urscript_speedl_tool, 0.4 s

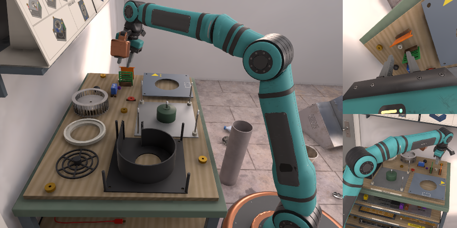R -181 451 1051, -26 97 -2, 93 24 -28, 34. Camera 560, 4 56 83, 100 -7 0

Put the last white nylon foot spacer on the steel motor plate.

speedl(in_tool([-0.005, -0.011, 0.097, -0.37, 0.13, -0.02]), a=5)
rq_move(175)
